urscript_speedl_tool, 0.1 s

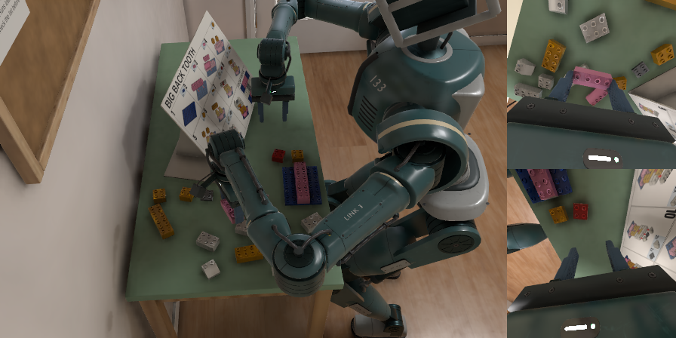R 26 866 939, 1 100 -1, -100 1 -2, 51. L -79 889 652, -1 100 -1, -47 0 88, 62. Base. Camera 1694, -2 76 65, 100 3 0

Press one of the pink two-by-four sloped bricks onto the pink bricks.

speedl(in_tool([-0.011, 0.006, 0.008, 0.00, 0.00, 0.00]), a=5) # right
rq_move(136) # right
speedl(in_tool([-0.259, 0.033, -0.009, 0.01, -0.04, 0.58]), a=5) # left
rq_move(136) # left
set_base([0.000, 0.000, 0.00])
